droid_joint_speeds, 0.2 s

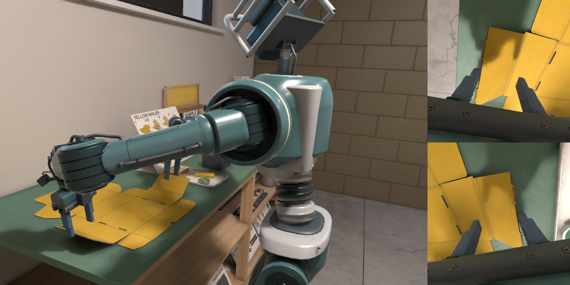R joints 53 44 -59 88 71 -88 37, 496 -240 68, 0 14 -99, -1 -99 -14, 63. L joints 73 48 -88 86 86 -74 37, 500 243 68, -1 -15 -99, 0 -99 15, 63. Torso joints 448. Base. Camera -160 870 526, 38 -89 -24, -91 -40 5

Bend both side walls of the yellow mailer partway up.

[0.23, -0.16, 0.19, 0.22, 0.24, -0.29, 0.33, 0.43, 0.22, -0.09, 0.24, 0.23, 0.24, -0.25, 0.28, 0.43, 0.001, 0.000, 0.000, 0.00]
